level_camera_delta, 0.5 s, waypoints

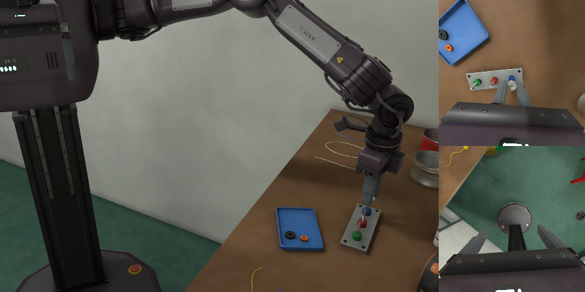R -319 243 693, 0 100 0, -93 0 -37, 110. L 326 521 737, 0 100 0, 65 0 76, 21. Camera 581, 0 48 88, 100 0 0

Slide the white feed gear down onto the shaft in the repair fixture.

R501500500 L501512499500500500479
